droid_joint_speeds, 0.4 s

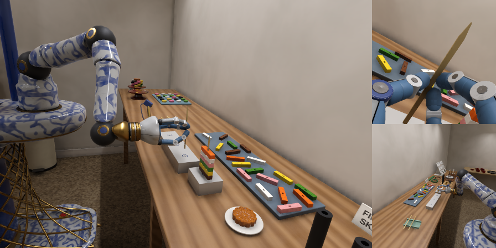R joints 35 66 -30 97 139 95 -57, 562 -397 142, 100 0 1, 0 -100 1, 9, tips 0 -14 147, 10 5 147, -10 6 146. Torso joints 527. Base. Camera 323 -1039 383, 34 89 -31, 94 -33 7

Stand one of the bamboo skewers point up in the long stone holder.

[0.10, 0.12, -0.02, -0.26, -0.19, 0.11, 0.10, 0.95, 0.000, 0.000, 0.000, 0.000, 0.000, 0.000, 0.000, 0.000, 0.000, 0.000, 0.000, 0.000, 0.000]
